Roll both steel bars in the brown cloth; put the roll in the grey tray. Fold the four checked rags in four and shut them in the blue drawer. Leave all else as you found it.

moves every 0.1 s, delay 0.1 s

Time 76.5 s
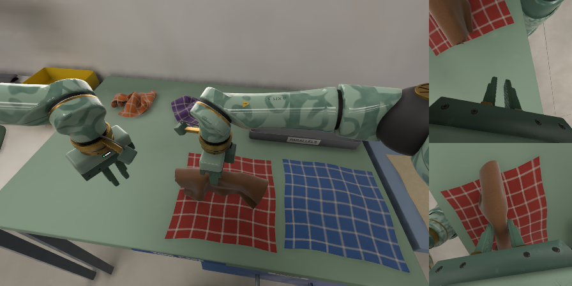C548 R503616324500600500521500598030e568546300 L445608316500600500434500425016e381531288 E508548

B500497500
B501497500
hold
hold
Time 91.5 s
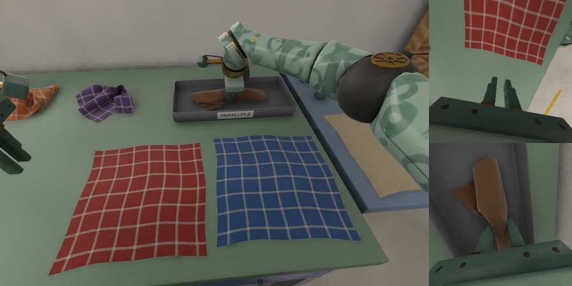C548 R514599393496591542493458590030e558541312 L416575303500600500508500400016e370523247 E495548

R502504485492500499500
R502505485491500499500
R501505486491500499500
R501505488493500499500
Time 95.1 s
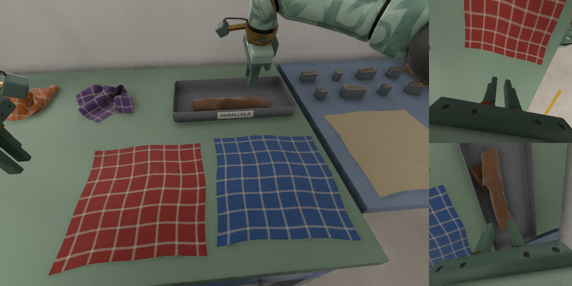C548 R527578379498597524492476597030e572525310 L416575303500600500508500400016e370523247 E495548

R479499495
R471499492500500500500
R466499490
R466499490
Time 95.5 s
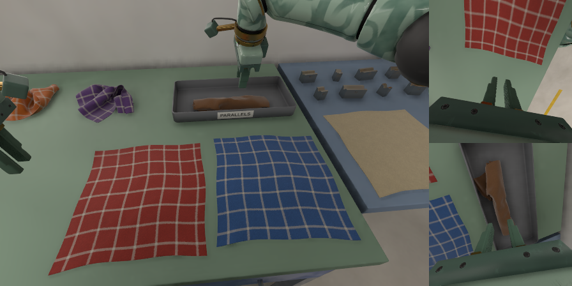C548 R519578377498597524492476597030e567525310 L416575303500600500508500400016e369523247 E495548

R466499491
R466499491
R470500492
R477500493
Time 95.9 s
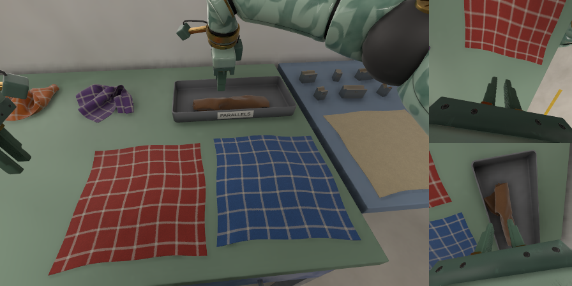C548 R504578374498597524492476597030e556525310 L416575303500600500508500400016e370523247 E495548

R487499496
R495499498
hold
hold
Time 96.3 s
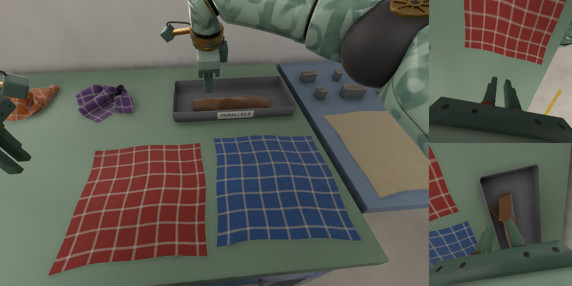C548 R498578372498597524492476597030e551525310 L416575303500600500508500400016e370523247 E495548

hold
R505504504499500500528
R512508508
R518514513498500500500
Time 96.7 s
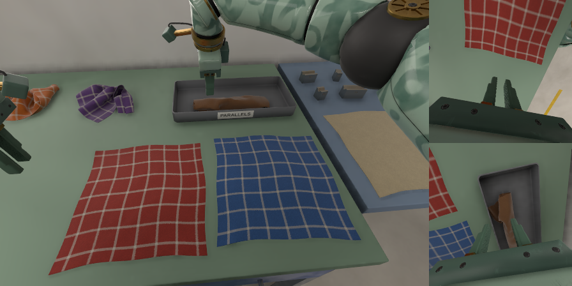C548 R499579373498597523492477597057e551526310 L416575303500600500508500400016e370523247 E495548

R523517516497500500500
R524518517497501500500
R524518517497501500500
R520519514498500499500
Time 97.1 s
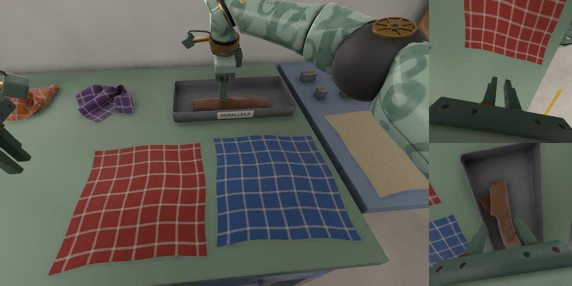C548 R508586380498598519493481598058e551531310 L416575303500600500508500400016e370523247 E495548

R515519510499500499500
R509518506
R505517503500500500500
R502515501
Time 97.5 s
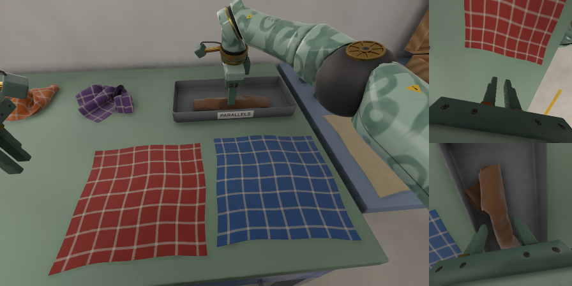C548 R514595384498598517493483598058e547537310 L416575303500600500508500400016e370523247 E495548

R501513501
R500511500
R500509499
R500508500
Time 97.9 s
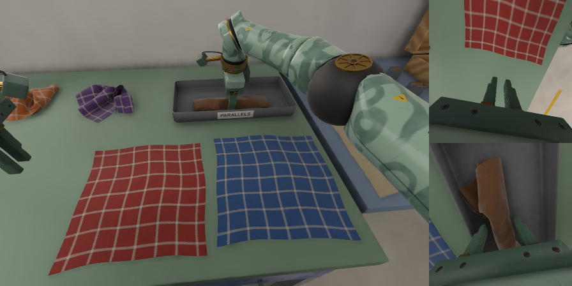C548 R514600385498599517493483598058e546541310 L416575303500600500508500400016e370523247 E495548

R501508500
R500506499
R500504499
hold
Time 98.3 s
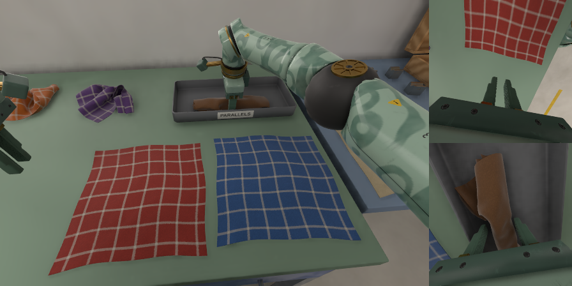C548 R515604385498599517493483598058e546543310 L416575303500600500508500400016e370523247 E495548

R500500500
hold
hold
R500500500500500500460
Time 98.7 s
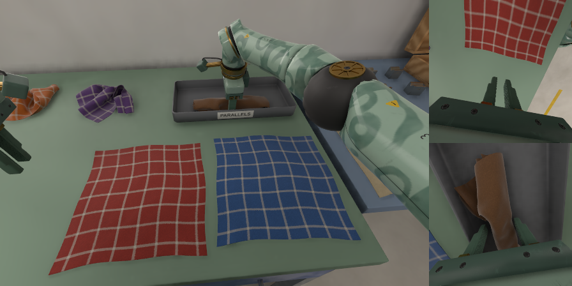C548 R515604385498599517493483598058e545543310 L416575303500600500508500400016e370523247 E495548

R500500500500500500460
R500500499500500500461
hold
hold
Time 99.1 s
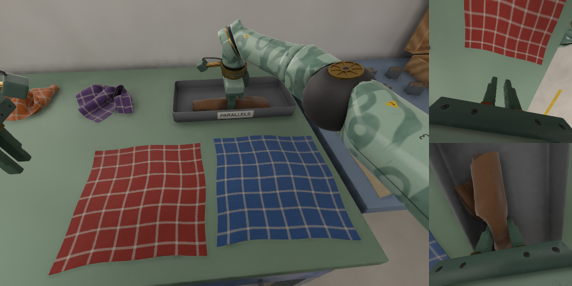C548 R515604385499599517493483598030e545543310 L416575303500600500508500400016e370523247 E495548

hold
R500496500502500500500
R500491501504500500500
R500484502506500501500
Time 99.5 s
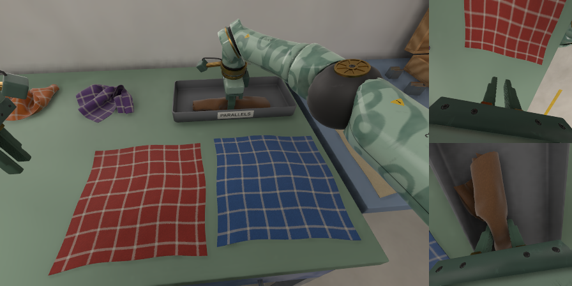C548 R514604385499598519493481598030e547543310 L416575303500600500508500400016e370523247 E495548

R500477501507500501500
R500475503508500501500e522489503
R499475505509499501500
R499476511512499501500
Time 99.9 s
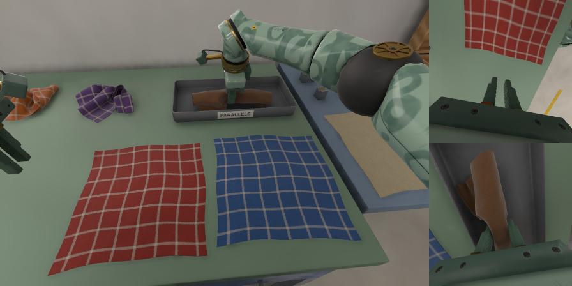C548 R514596386498596529493471595030e556538311 L416575303500600500508500400016e370522247 E495548

R499476516514500501500
R498480520515500502500
R497484523514500502500
R497490525512500501500
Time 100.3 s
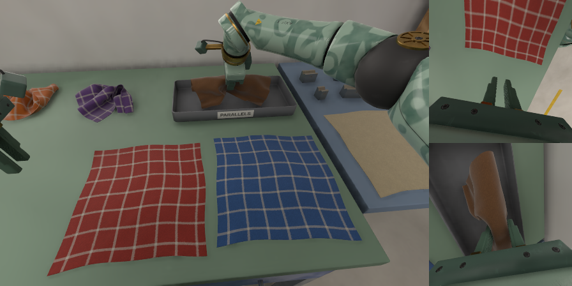C548 R514587394496587549493451587030e561535311 L416575303500600500508500400016e369523247 E495548

R498493525511500501500
R498495520508500500500
R499496513505500500500
R499496506503500500500
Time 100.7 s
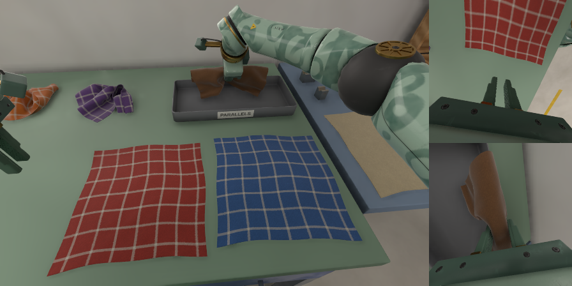C548 R513586404496580560494440580030e556538311 L416575303500600500508500400016e369523247 E495548

hold
hold
hold
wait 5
R500497495500499500500
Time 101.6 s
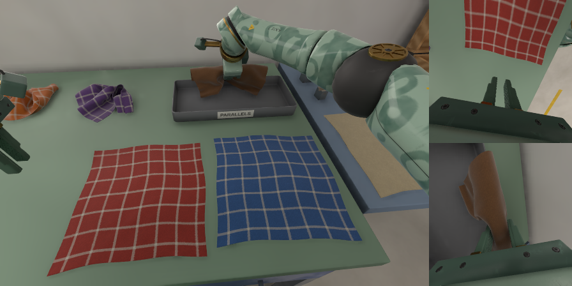C548 R513586405496579561494439579030e555538311 L416575303500600500508500400016e370523247 E495548

R501498491499499500500
R501499487498500500500
R501499485498500500500
R501500484497500500500
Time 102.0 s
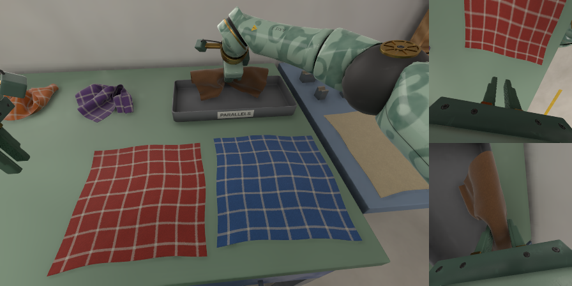C548 R513587401495581559494441580030e558537311 L416575303500600500508500400016e369523247 E495548

R502500484497500500500
R501501484496500500500
R501502485496500500500
R501504486495500500500
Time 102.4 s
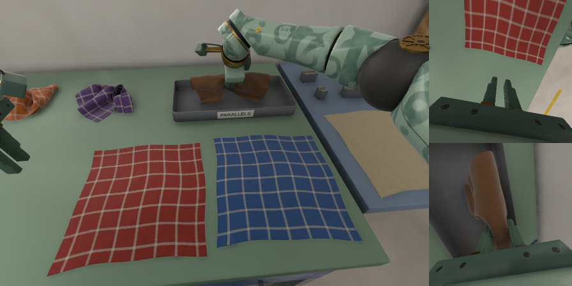C548 R513588395495584554493446584030e563536311 L416575303500600500508500400016e369523247 E495548

R501505488495500499500
R502506488494500499500
R501506488494500500500
R501506489494500500500
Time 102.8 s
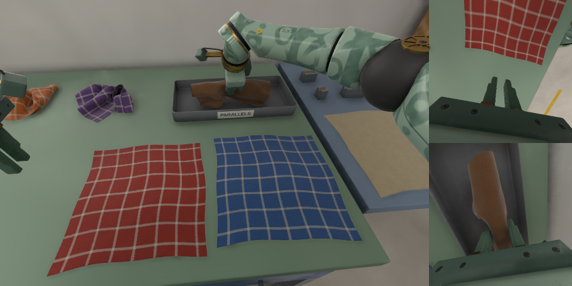C548 R514592390496589546493454588030e564536311 L416575303500600500508500400016e370523247 E495548

R501505490494500500500
R501506490494500499500
R501506491494500499500
R501506492493501499500
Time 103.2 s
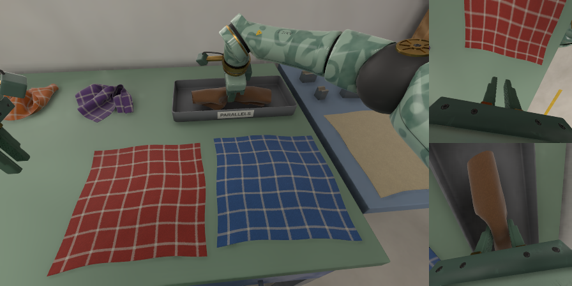C548 R514596386497593537492463593030e563537311 L416575303500600500508500400016e369523247 E495548

R501505493494501500500
R501504494494500500500
R501503495494500499500
R500502496496500499500
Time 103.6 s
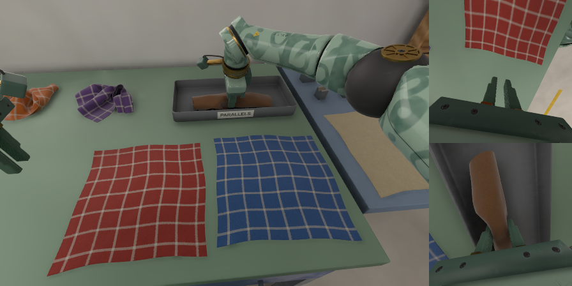C548 R515599384497596527493473596030e559539311 L416575303500600500508500400016e369523247 E495548

R500501497497500500500
hold
R500497498
hold
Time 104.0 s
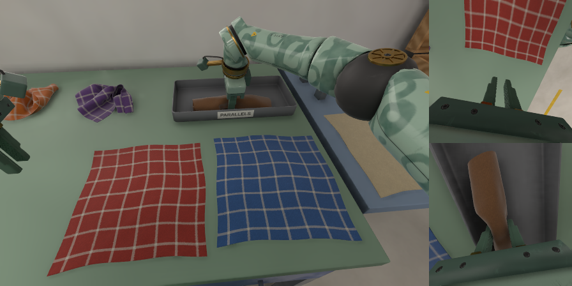C548 R515601383498597523492477597030e556540311 L416575303500600500508500400016e369523247 E495548

hold
R500498500499500499500
R500499500497500499500
R500500499496500499500
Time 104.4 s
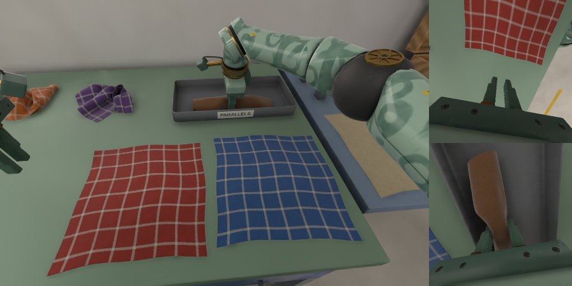C548 R515601383498598521492479597030e555540311 L416575303500600500508500400016e369523247 E495548

R500500499497501499500
hold
R500497499500500500500
hold
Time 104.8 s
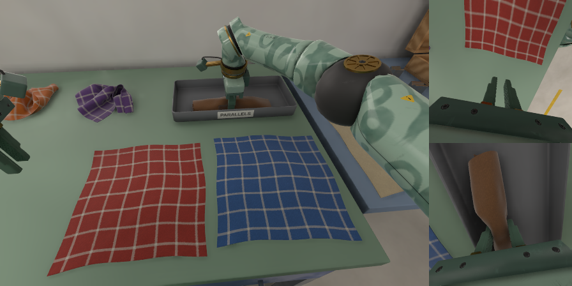C548 R515603383499598518493482598030e549541310 L416575303500600500508500400016e370523247 E495548

hold
R500499499500500500514
hold
hold
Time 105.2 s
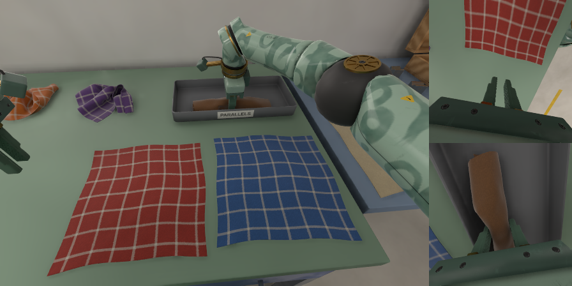C548 R515602384499598517493482598045e549542311 L416575303500600500508500400016e370523247 E495548

R500498499
hold
hold
hold
hold
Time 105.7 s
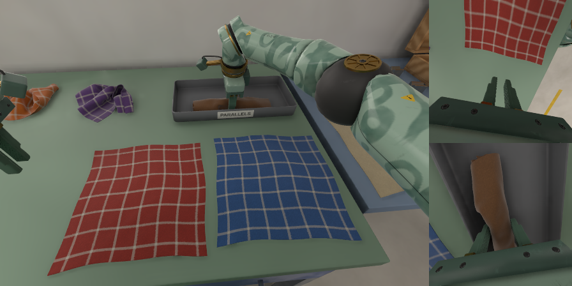C548 R515602384499598517493483598044e549541311 L416575303500600500508500400016e370523247 E495548

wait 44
R500495499
R501490499501500500500
R501485499502500501500
R500485499502500501500
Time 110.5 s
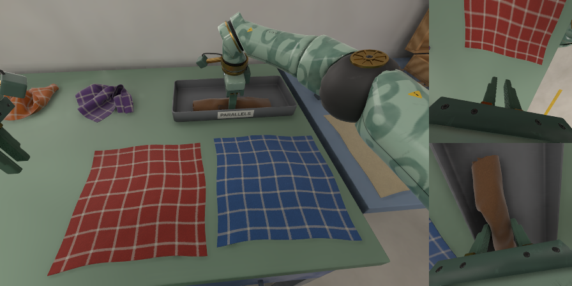C548 R515599383499598518493482598044e551540311 L416575303500600500508500400016e370523247 E495548

R499483497502500500500
R496480494502500500500
R491476490
R486473486501500501500
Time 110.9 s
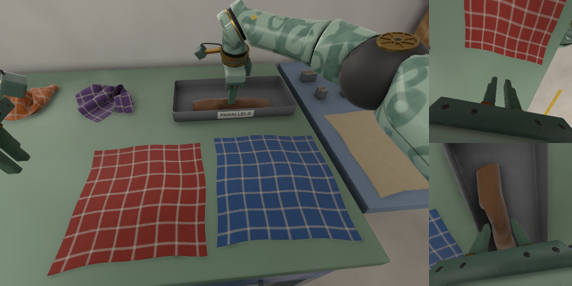C548 R514592382499598521493479597044e556535311 L416575303500600500508500400016e370523247 E495548

R483473483502500500500
R484474483502500500500
R487479486
R491486490
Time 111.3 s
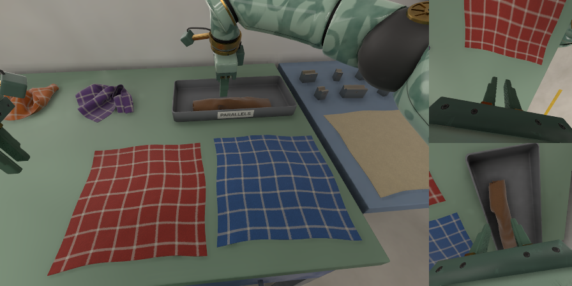C548 R507580375498597524493476597044e558527311 L416575303500600500508500400016e370523247 E495548

R495493495
R498497498500500500500
R500499499
hold
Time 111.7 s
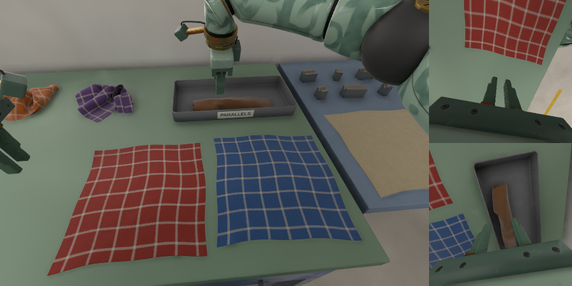C548 R505578373498597524493476597044e557525310 L416575303500600500508500400016e370523247 E495548

L502500499500499500528
R503500498499503500500 L511501498500496500500
R507501496498508500500 L522502497500492500500
R511502494496512500500 L534503496500487500500
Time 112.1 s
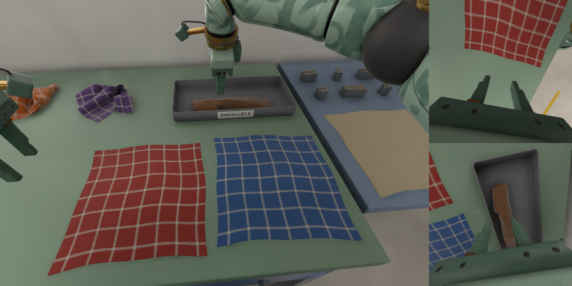C548 R506578373499597523496477597044e558525310 L419575303500600500512500401044e370522248 E495548

R513502492495515500500 L543504495500483500500
R513502491495516500500 L546504495500482500500e517491530
R513502491494516500500 L547504494500482500500
R513502491494516500500 L547504494501481500500
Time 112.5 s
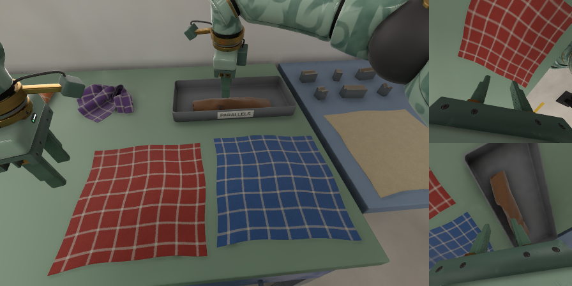C548 R511580370503599516517484597044e560525310 L437577301499600500536500407044e375520259 E495548

R513503491494516500500 L547505494501481499500
R513502491494516500500 L547505495500482499500
R512502491494516500500 L547505494500482499500
R512502491495516499500 L548505494500482499500
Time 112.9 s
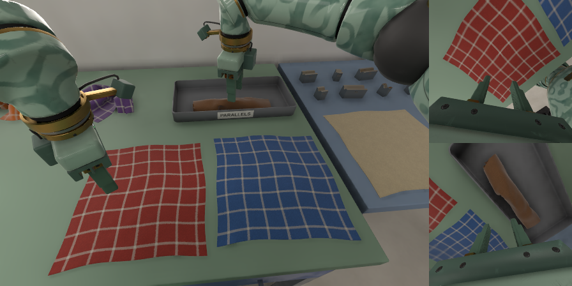C548 R516581366506600505540493591044e561525310 L457580299499600500560500420044e387519274 E495548

R512503490495516499500 L547504494500482499500
R511503490496516500500 L546505494500482499500
R511504490497517501500 L545506494501483500500
R511505490499517501500 L543507493501484500500
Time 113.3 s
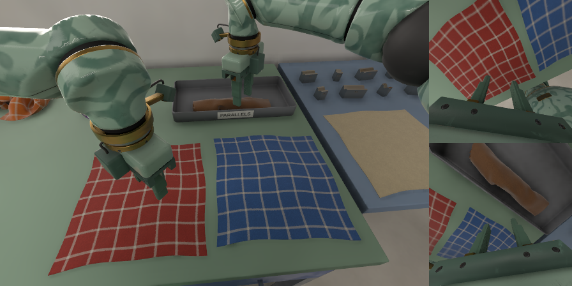C548 R521582362506600497561499579044e565525310 L476582296500600500579500438044e403520287 E495548

R511506489500518501500e521508500 L542507492500485499500
R510506489501518501500 L541508492500485499500
R510506490502518501500 L540508493501485499500
R510507489502518501500 L540508492501486499500
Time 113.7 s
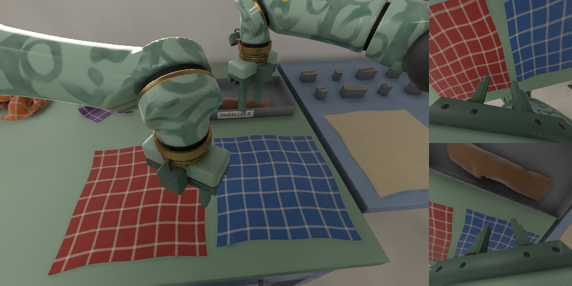C548 R526585358504600496580499560044e573528310 L494585293499600500591501458044e420524296 E495548

R509507489502518501500 L541508492500486500500
R510507489501518501500 L541508492500485500500
R510507489501518501500 L540508492501485499500
R509507490502518501500 L540507492501486499500
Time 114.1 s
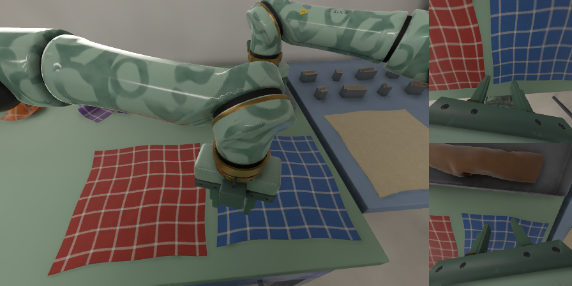C548 R530588353502600497593499537044e582531309 L511589290499600500598501478044e438527300 E495548

R508507491502518501500 L540508492500486499500
R508507491501518501500 L538509493500486499500
R507508492501516501500 L534510494501487500500
R505512493501510501500 L529514496501491500500
